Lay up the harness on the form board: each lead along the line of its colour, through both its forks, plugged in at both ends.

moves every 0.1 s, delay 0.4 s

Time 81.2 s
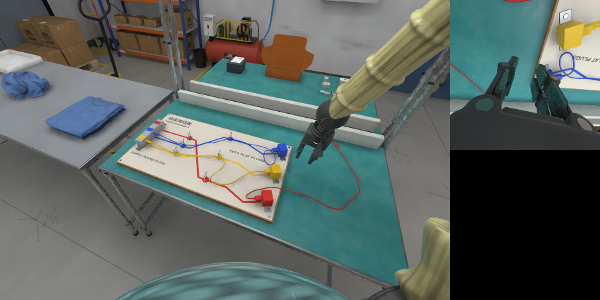C544 R583638385504597523420489558036e595474318

R541501527503546511500
R540502527502546512500
R540503527499546512500
R539505526497546512500e521523512
R539506525495546511500e517525516
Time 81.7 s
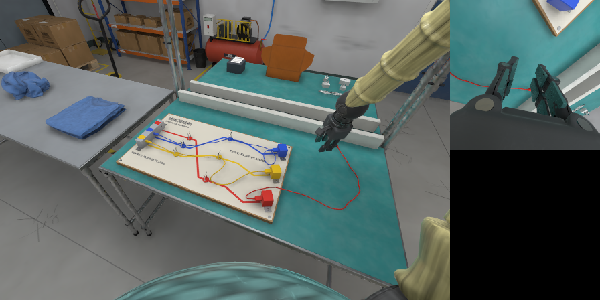C544 R608638401508596525508474596036e602480323

R538507524492545510500e510527521
R536510524491544508500e504531528
R533516523491541507500e500535531
R523526516494527504500e500535528
R512534507497513501500e501530521
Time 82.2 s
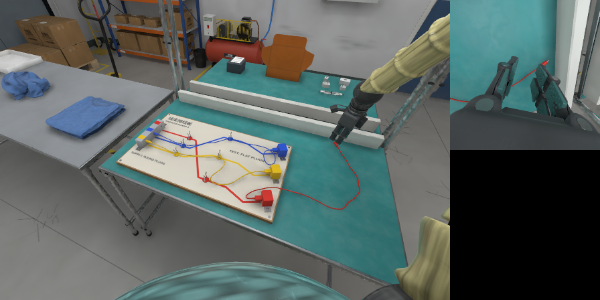C544 R630641416504599511584491553036e612493331

R503528501
R499517500501501499500
R498507499
hold
hold
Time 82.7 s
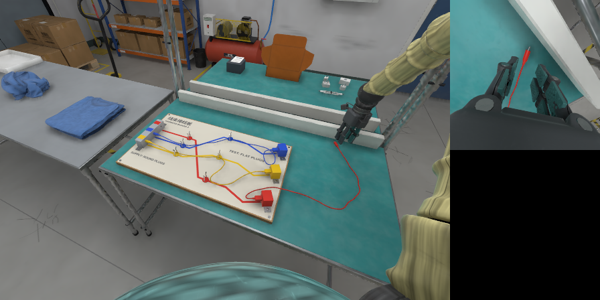C544 R641654423499600499599501512036e612508343

hold
hold
R498503501500501500490
R497509501500502500500e493506508
R497514501500502500500e489508511
R498516501500502500500e492510510
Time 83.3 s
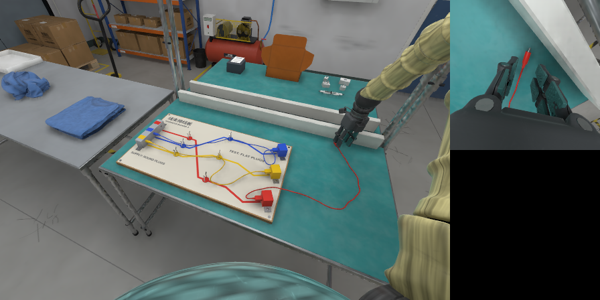C544 R640657423500600500599500512036e612511345

R499512500
R499508499
R499503500
hold
R500500500500500500474
